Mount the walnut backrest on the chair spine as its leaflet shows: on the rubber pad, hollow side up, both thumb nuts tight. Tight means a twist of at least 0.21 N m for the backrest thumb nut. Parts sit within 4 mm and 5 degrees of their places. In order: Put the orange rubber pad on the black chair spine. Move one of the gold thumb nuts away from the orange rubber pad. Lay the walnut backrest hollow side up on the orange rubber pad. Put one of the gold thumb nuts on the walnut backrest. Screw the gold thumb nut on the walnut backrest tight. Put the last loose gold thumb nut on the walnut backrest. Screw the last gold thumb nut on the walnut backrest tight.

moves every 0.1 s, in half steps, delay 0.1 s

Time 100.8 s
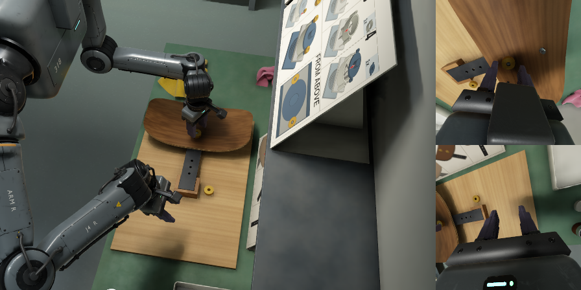C555 R482794397541591505480514403043e419715324 L496813482501600500562500579044e421755506

L507478474499434503500
L508488467499420503500
L508494460499414503500
L508500460499412503500
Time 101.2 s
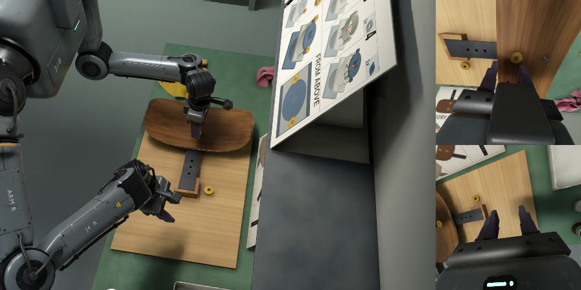C555 R482794397541591505480514403043e419715324 L498808476499600498519502598044e420754500

L510502460499414503500
L510504461501416502500
L510504461501414502500
L508506462501414502500
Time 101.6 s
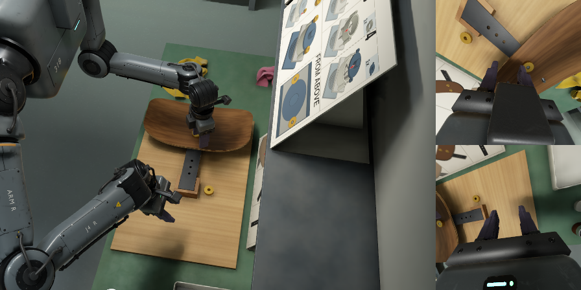C555 R482794397541591505480514403043e419715324 L500808467498600497454502589044e422754503

L508506460501414502500
L508506462501414502500
L510506461501414502500
L510508461501414502500
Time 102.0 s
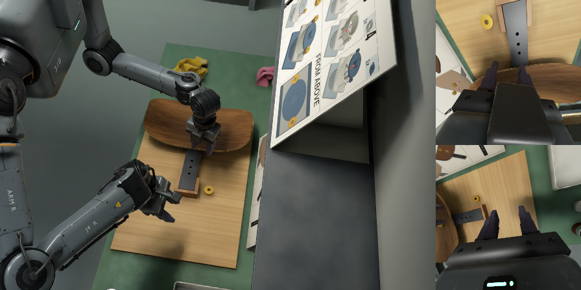C555 R482794397541591505480514403043e419715324 L501809459498600497409500542044e425754505

L510508461501414502500
L508508462503416501500
L508508462503416501500
L509508464503416501500
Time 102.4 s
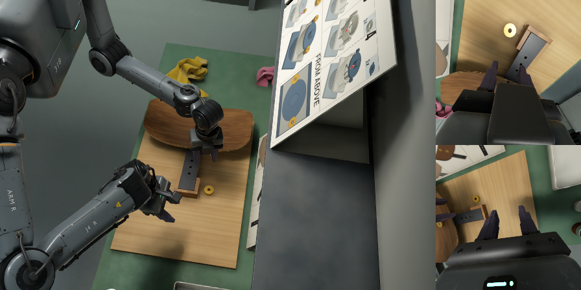C555 R482794397541591505480514403043e419715324 L504811450499600497402498478044e430754504

L508508462503416501500
L508510462503416501500
L509510464502418499500
L509512468502424499500
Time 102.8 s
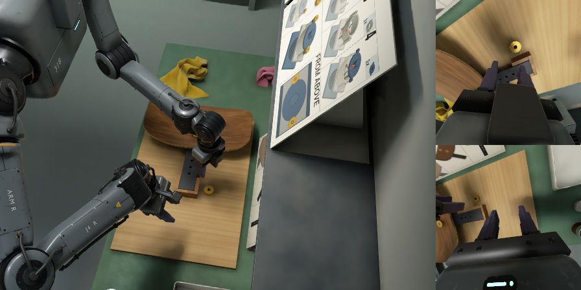C555 R482794397541591505480514403043e419715324 L506813442499600499436498424044e436752499

L504510479502446499500
L503504490502476499500
hold
hold
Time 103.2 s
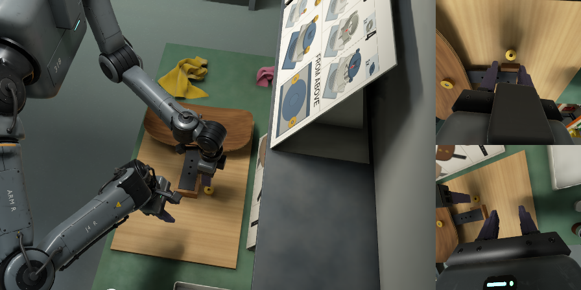C555 R482794397541591505480514403043e419715324 L507815437500600500471500404044e439750495

hold
hold
hold
L501498502
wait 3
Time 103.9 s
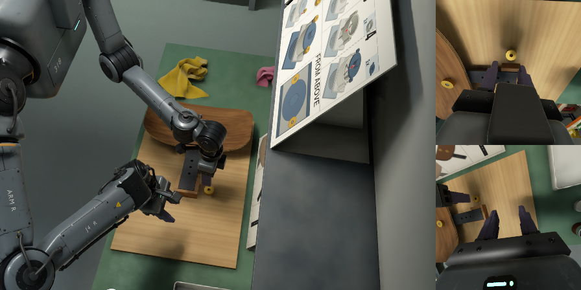C555 R482794397541591505480514403043e419715324 L507815438500600500471500404044e439750495

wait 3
Le500502511
hold
L499504498500494500500
L499506492498486501500
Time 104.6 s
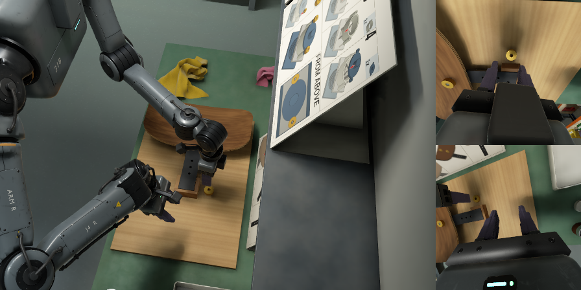C555 R482794397541591505480514403043e419715324 L507815438500600500471500404044e439751496

L500506489500480500500
L503504490500478500500
hold
L500500500500496500500
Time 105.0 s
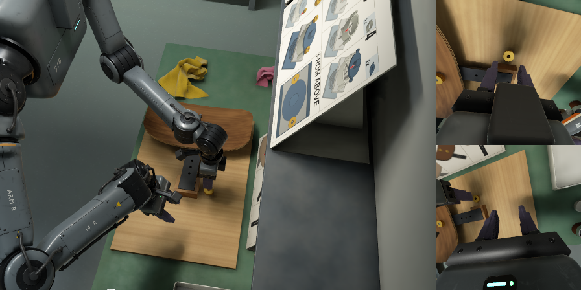C555 R482794397541591505480514403043e419715324 L507816436500600500485500401044e439750494

L501500502
L500500500
hold
hold
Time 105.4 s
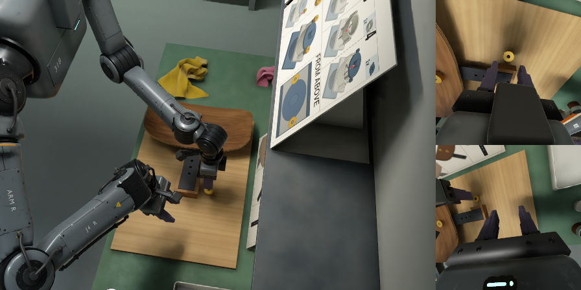C555 R482794397541591505480514403043e419715324 L507816436500600500486500401044e439750494

L500506500
L500516500e502502506
L500528500e505500507
L501538502e507498501
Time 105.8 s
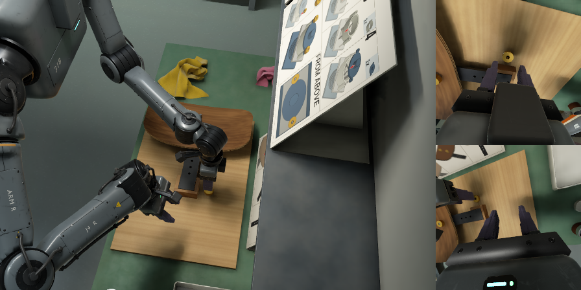C555 R482794397541591505480514403043e419715324 L507820436500600500485500401044e440750495

L502546499499500498500e510496498
L500552500e514496498
L498548501e517496500
L500536500e517496500
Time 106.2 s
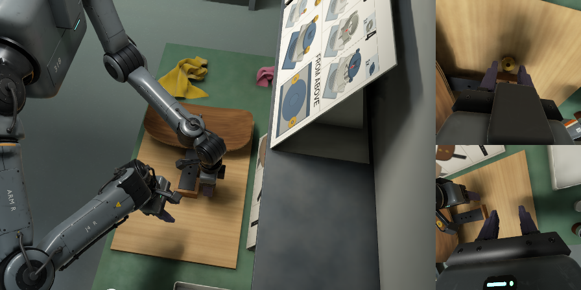C555 R482794397541591505480514403043e419715324 L507830436501600500485500401044e443749494

L502522499e513496499
L500512500e509498501
hold
hold
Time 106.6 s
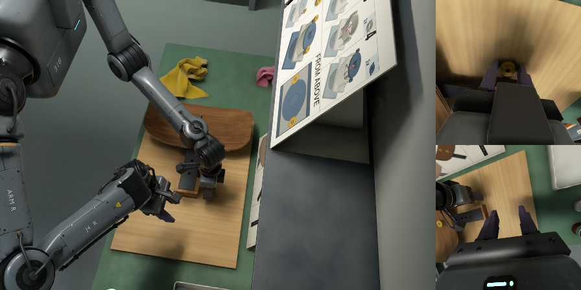C555 R482794397541591505480514403043e419715324 L507834435501600500485500401044e445748495

L500500500
L500502500500500500460
L500500500500500500460
L500500500500500500460
hold
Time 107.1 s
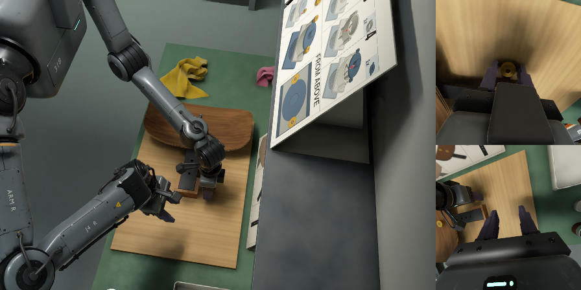C555 R482794397541591505480514403043e419715324 L507834435501600500485500401044e445748495

hold
hold
hold
hold
hold
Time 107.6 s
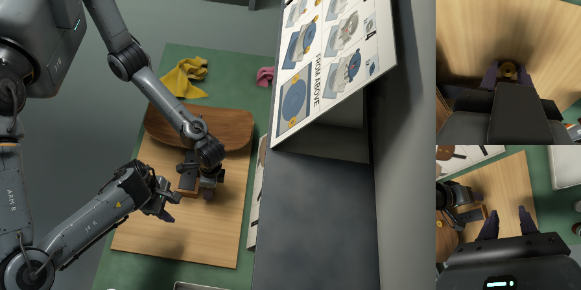C555 R482794397541591505480514403043e419715324 L507834436501600500485500401038e445748495

L500500500500500500469
hold
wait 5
L499488503
L500474504
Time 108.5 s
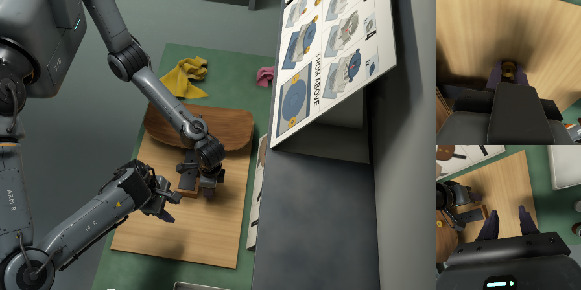C555 R482794397541591505480514403043e419715324 L507834436501600500485500401030e445748495

L499456509
L498440516501496502500
L494430528501488502500
L492430540500476500500
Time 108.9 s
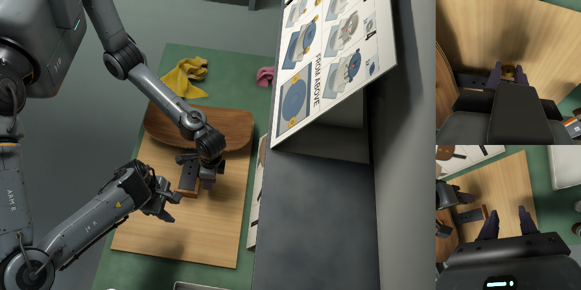C555 R482794397541591505480514403043e419715324 L506820439500600500489500401030e440751499

L491440553500462500500
L491450564501448502500
L489462574501440502500
L487474581502434499500
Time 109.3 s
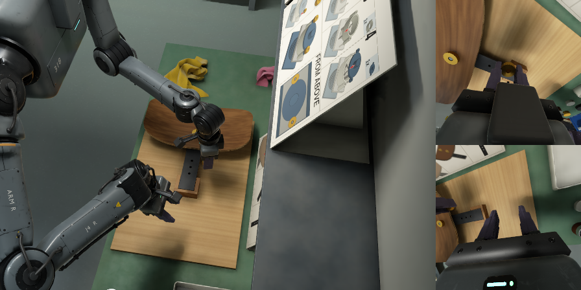C555 R482794397541591505480514403043e419715324 L505810451500600499520499402030e433753504

L487484585502432499500
L487492585500432500500
L485498586501432502500
L486504588503434501500
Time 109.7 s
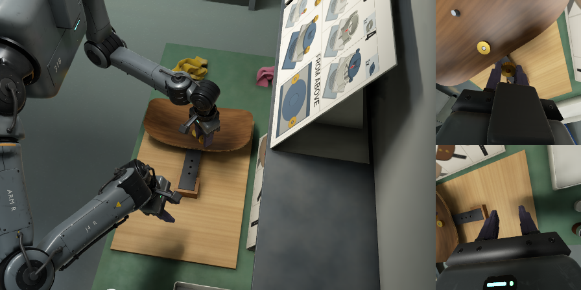C555 R482794397541591505480514403043e419715324 L502807469500600499566499425030e424755514

L488510587502434499500
L488516587500432500500
L485520586500430500500
L486520583502434499500
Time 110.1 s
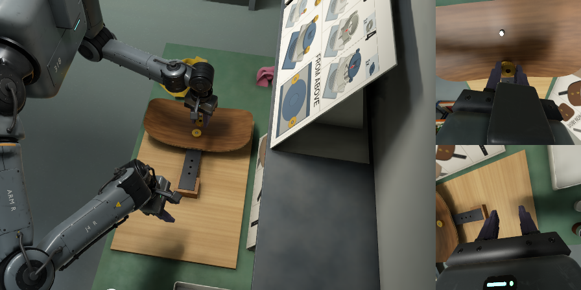C555 R482794397541591505480514403043e419715324 L498810491500600500597500474030e414755521

L489522575502444499500
L490520562500456500500
L493516542500470500500
L497510525503484501500
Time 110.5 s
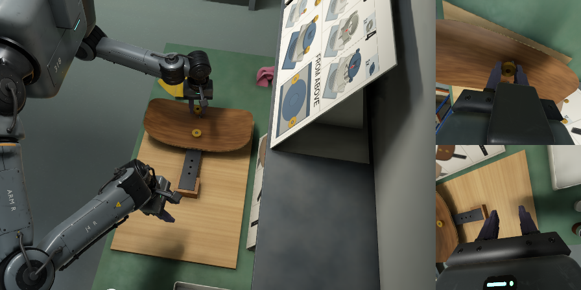C555 R482794397541591505480514403043e419715324 L496814504500600500600500507030e410755520

L499506513503494501500
hold
hold
hold
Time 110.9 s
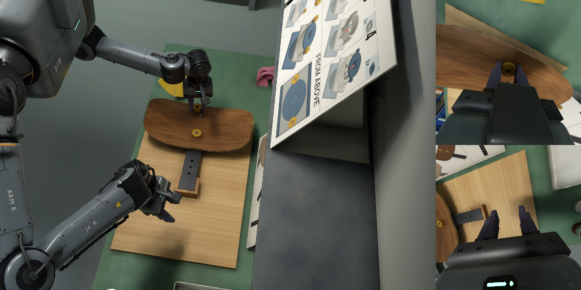C555 R482794397541591505480514403043e419715324 L496815506500600501599500511030e409755521

hold
L503500497
L507500491
L508500488
L507500491
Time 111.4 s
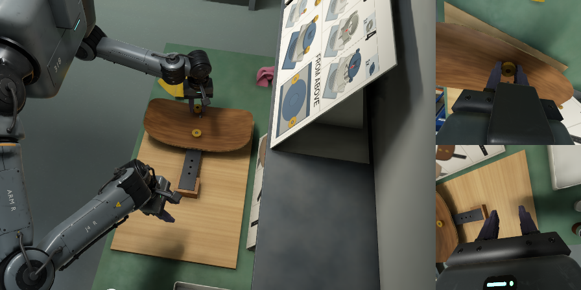C555 R482794397541591505480514403043e419715324 L497815505500600501599500511030e410755520

L508500493
L508500493
L507502491
L505506491
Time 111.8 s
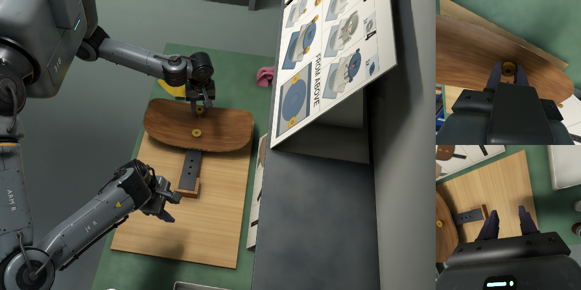C555 R482794397541591505480514403043e419715324 L498815503500600501599500511030e412755520

L504508494
L501508497
L500510500
L500512500
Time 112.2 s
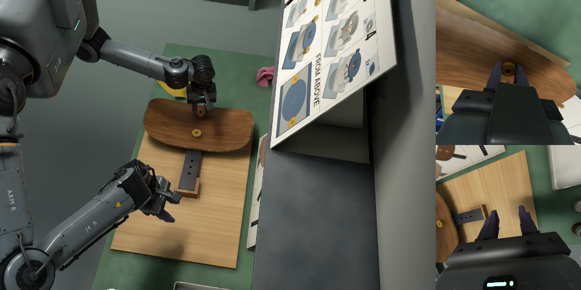C555 R482794397541591505480514403043e419715324 L499817502500600501599500511030e413755519

L500510500
L500508500
L500500500
hold
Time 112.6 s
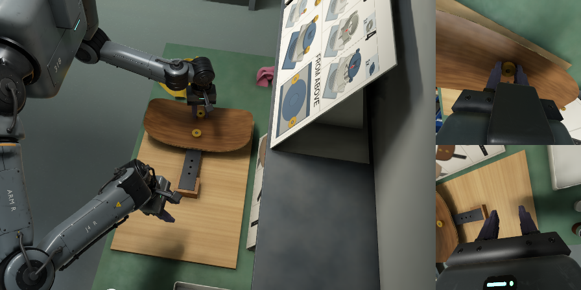C555 R482794397541591505480514403043e419715324 L499819502500600501599500511030e413755518

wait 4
L500500500500502500500
L500500500500520500500
L500500500500544500500
L500500500500576500500
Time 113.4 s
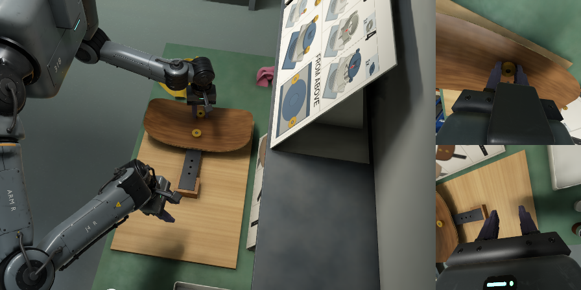C555 R482794397541591505480514403043e419715324 L499819502500600501600500505030e412755518

L500500500498602501500
L500500500498614501500
L500500500501618502500
L500500500501618502500
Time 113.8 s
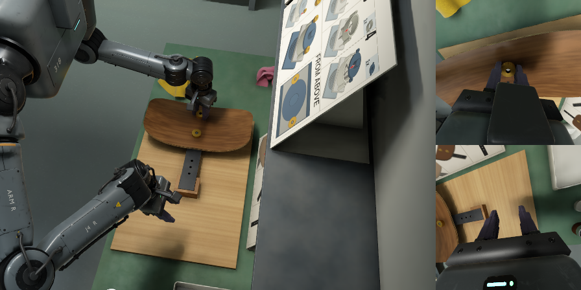C555 R482794397541591505480514403043e419715324 L499819502500600500579500439030e410755517

L500500500499616503500
L500500500501616502500
L500500500501618502500
L500500500501618502500
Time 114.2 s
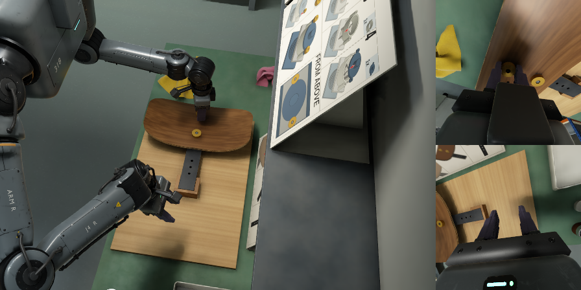C555 R482794397541591505480514403043e419715324 L499819502500600500502500400030e410755517

L500500500500616500500
L500500500500616500500
L500500500501618502500
L500500500501616502500
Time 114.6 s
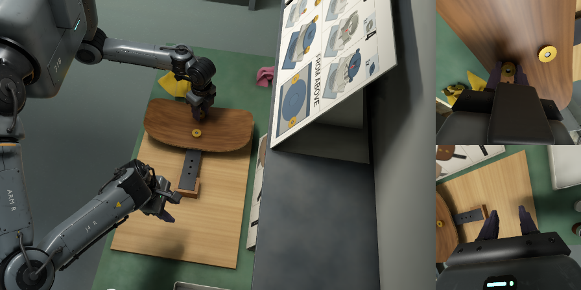C555 R482794397541591505480514403043e419715324 L499819502500600501423500436030e413755517

L500500500501616502500
L500500500499616503500
L500500500499616503500
L500500500501618502500e522500502
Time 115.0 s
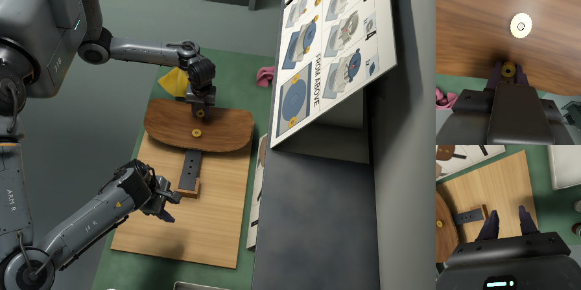C555 R482794397541591505480514403043e419715324 L499819502500600501402500519030e418755517

L500500500501618502500e510500503
L500500500501616502500e502500499
L500500500501616502500e501500497
L500500500501618502500e503500497
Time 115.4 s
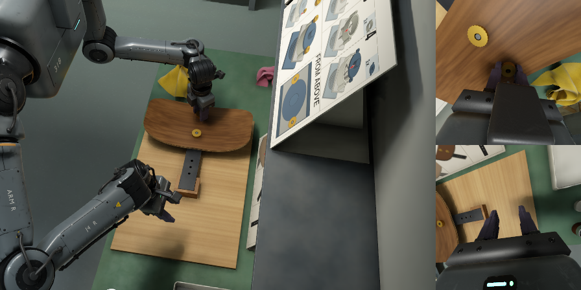C555 R482794397541591505480514403043e419715324 L499819502500600501454500589030e420755518

L500500500501618502500e503500497
L500500500501618502500e503500497
L500500500501612502500
L500500500501588502500e509500501
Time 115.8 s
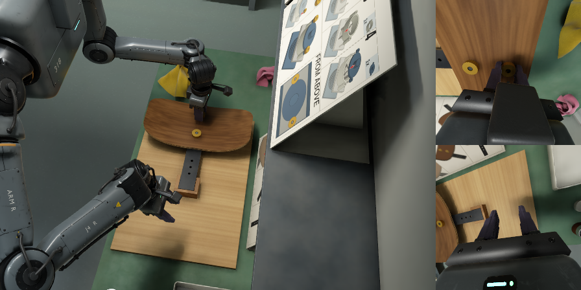C555 R482794397541591505480514403043e419715324 L499819502500600501550499587030e422755519

L500500500501558502500
L500500500500530500500
hold
hold
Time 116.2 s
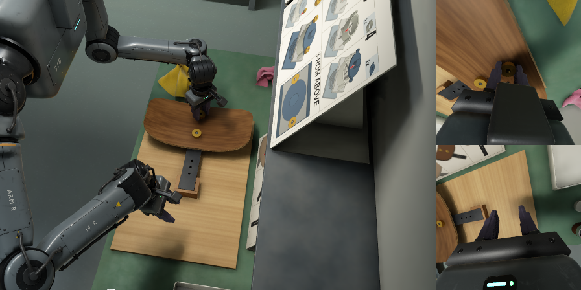C555 R482794397541591505480514403043e419715324 L499819502500600501578499563030e423755519

L500500500500500500515
L500500500500500500510
hold
hold
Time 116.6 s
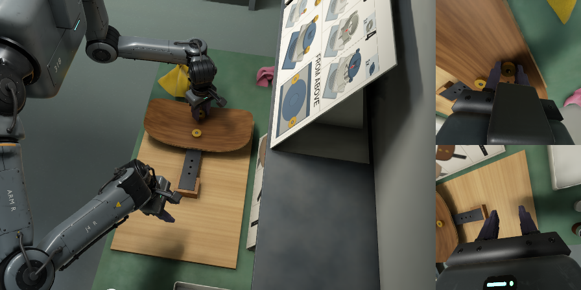C555 R482794397541591505480514403043e419715324 L499819502500600501578500562040e423755519

L500500500500492500500
L500500500500458500500
L498500501500420500500
L498500501500398500500
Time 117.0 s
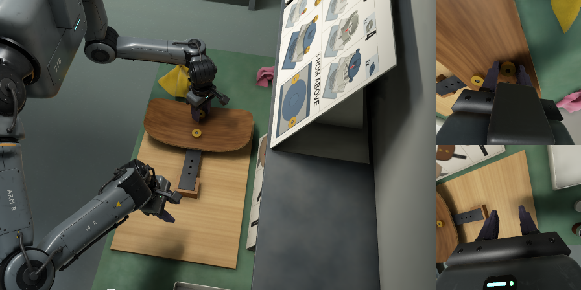C555 R482794397541591505480514403043e419715324 L499819502500600501563500578040e422755518

L500500500501388497500
L499500498501384497500
L498500501502384499500
L500500500500382500500
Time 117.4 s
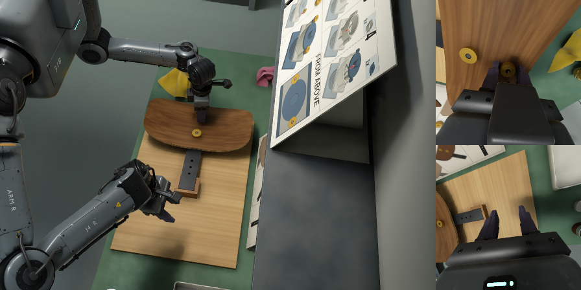C555 R482794397541591505480514403043e419715324 L499819502500600501482499598040e416755517

L502498499501384497500
L500500500501384497500
L499500503502384499500
L500500500500384500500
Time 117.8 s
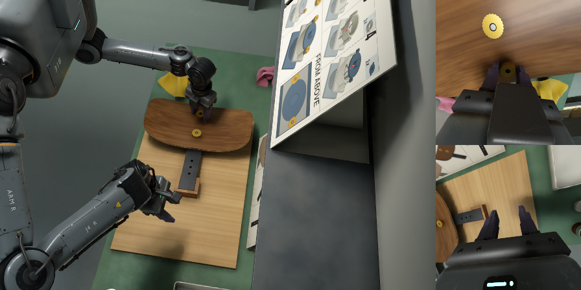C555 R482794397541591505480514403043e419715324 L499819502500600501412499547040e412755517

L499500498500384500500
L500500500502384499500
L500500500502384499500
L500500500502382499500
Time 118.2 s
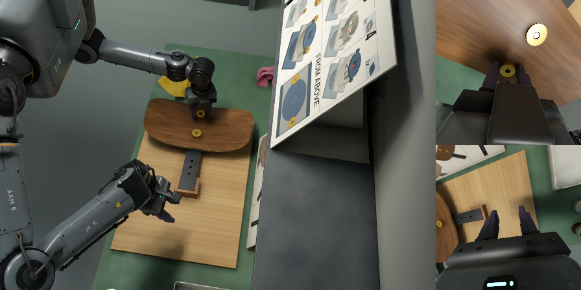C555 R482794397541591505480514403043e419715324 L499819502499600501408500461040e410755517

L500500500502382499500
L502500499502384499500
L502500499499384498500
L500500500499384498500
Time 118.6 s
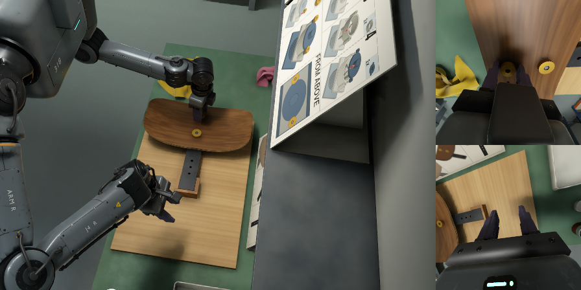C555 R482794397541591505480514403043e419715324 L499819502499600500472500404040e411755518

L498500501500384500500e525502497
L501500502503384501500
L502500499502384499500
L500500500500384500500
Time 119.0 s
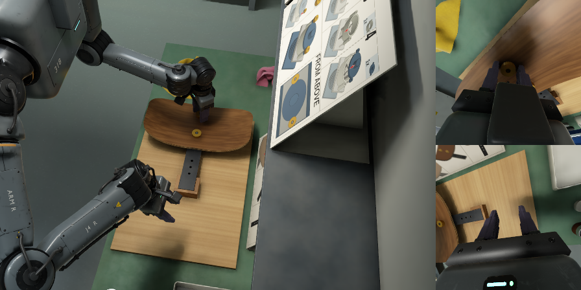C555 R482794397541591505480514403043e419715324 L499819502500600500566500425040e417755516

L498500501500382500500
L502498499502382499500e519498493
L502500499500384500500e506498498
L500502500500384500500e502500499
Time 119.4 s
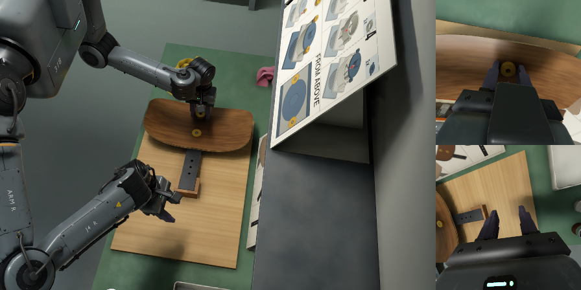C555 R482794397541591505480514403043e419715324 L499819502500600500600500494040e420755514

L498500501500384500500e501500502
L500498500502382499500e501498502
L500500500500388500500e501500502
L500500500500412500500e498500501
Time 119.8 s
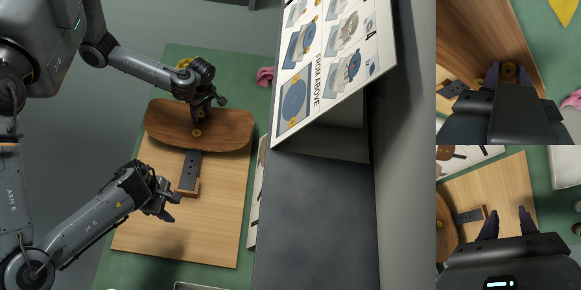C555 R482794397541591505480514403043e419715324 L499819502500600501568499573040e420755514

L500500500500442500460
L500500500500472500500
L501500497500492500500
L500500500
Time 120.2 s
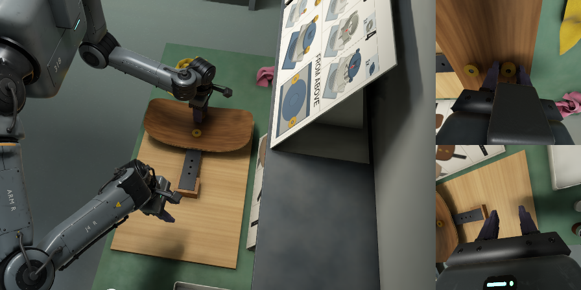C555 R482794397541591505480514403043e419715324 L499819502500600500536500593036e421755513

hold
hold
L500500500500506500500
L500500500500538500500
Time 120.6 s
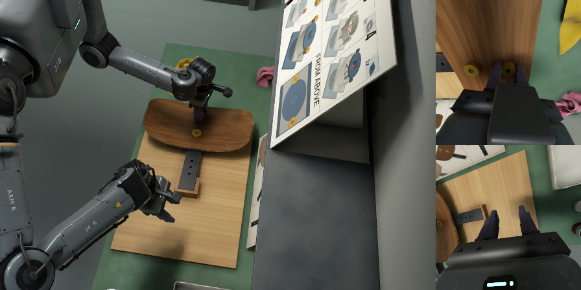C555 R482794397541591505480514403043e419715324 L499819502500600501537500593030e421755513

L500500500500574500500
L500500500500598500500
L500500500500612500500
L498500501500618500500
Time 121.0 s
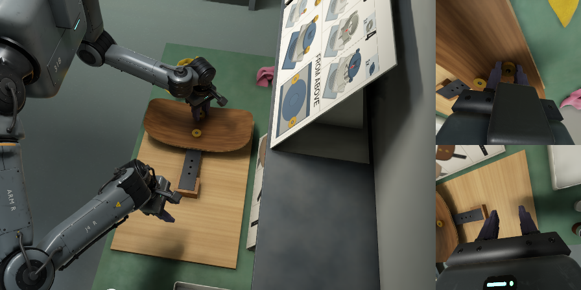C555 R482794397541591505480514403043e419715324 L499819502500600501588500548030e416755516

L498500501501618502500
L498500501501618502500
L500500500499618503500
L500500500499620503500
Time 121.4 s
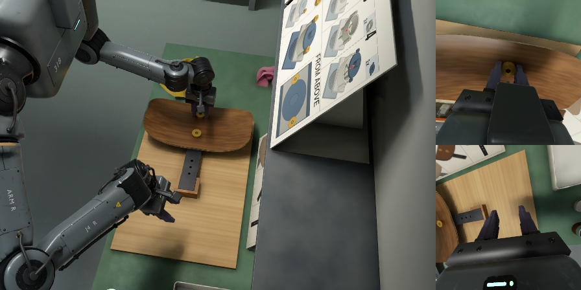C555 R482794397541591505480514403043e419715324 L499819502500600500596500472030e412755517

L500500500501618502500
L498500501501616502500
L498500501501616502500
L500500500501618502500
